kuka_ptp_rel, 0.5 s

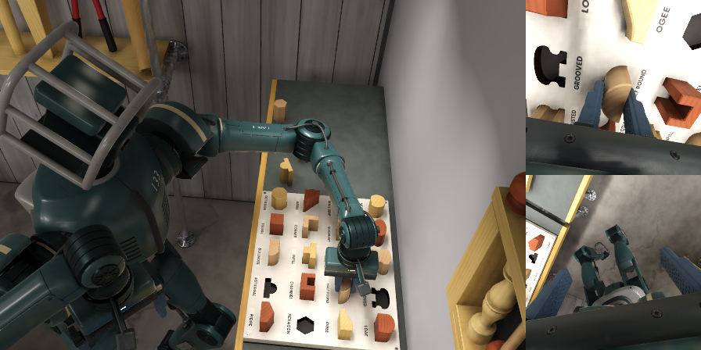R joints 149 53 -103 114 -43 108 -95, 290 -218 367, 0 0 -100, -35 -94 0, 110. L joints 77 41 -76 91 80 -95 -17, 505 206 65, 0 0 -100, -91 -42 0, 24. Torso joints 346. Base. Camera 649 -426 1124, -34 58 -74, 86 51 1

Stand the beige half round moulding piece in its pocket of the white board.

L: PTP_REL {A1 -0.88, A2 0.22, A3 -0.08, A4 0.07, A5 -0.50, A6 1.13, A7 -0.19}
L: GRIP(35.1)
